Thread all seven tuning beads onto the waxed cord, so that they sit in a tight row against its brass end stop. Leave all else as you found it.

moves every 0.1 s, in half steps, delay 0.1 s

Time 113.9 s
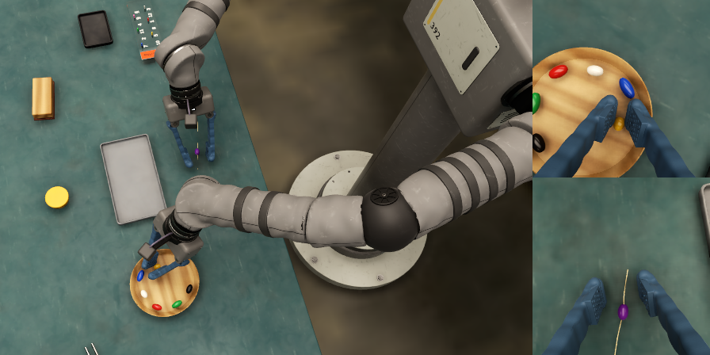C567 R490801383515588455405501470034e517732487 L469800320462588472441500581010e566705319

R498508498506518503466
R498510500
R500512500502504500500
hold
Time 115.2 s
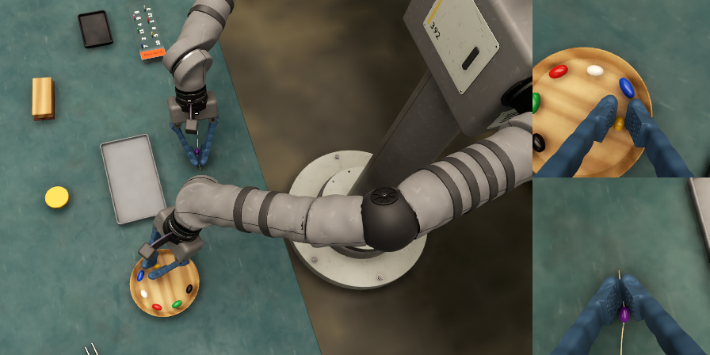C567 R490801383511589457403500474000e517732486 L469800320462588472441500581010e566705319

R511498480492476497500
R508498485494482499512
R506498491496490499500
hold
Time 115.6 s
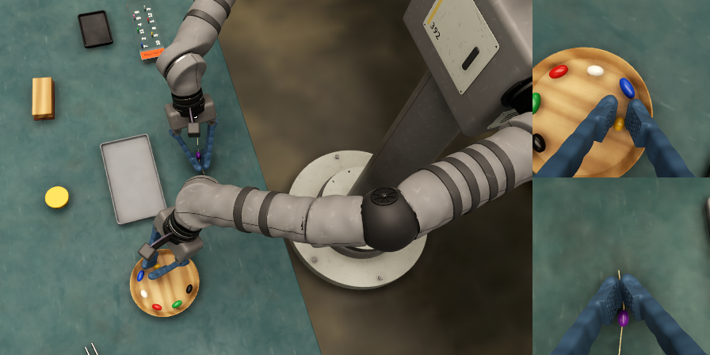C567 R492801380518588455407500462000e517732482 L469800319462588472441500581010e566705319

hold
hold
hold
hold
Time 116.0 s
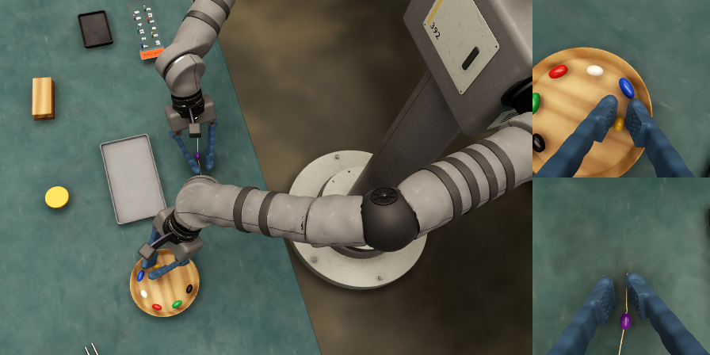C567 R492801379519587455408500461012e517732482 L469800320462588472441500581010e566705319

R497498504
R497494506
R497492508
R496490510500500500522
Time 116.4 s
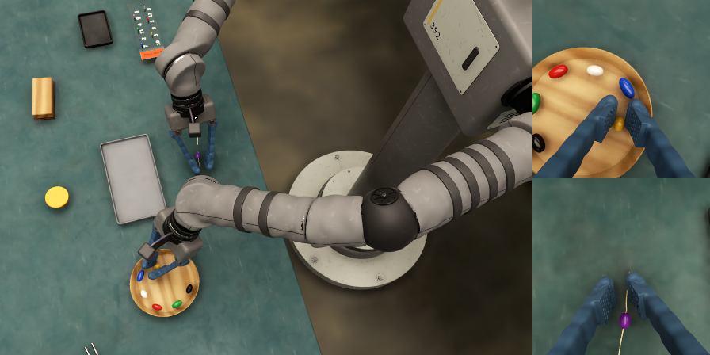C567 R492800380519587455408500461012e517732483 L469800320462588472441500581010e566705319

R497494516494500497500
R496496522490500496500
R497500520490500496500
R498500512
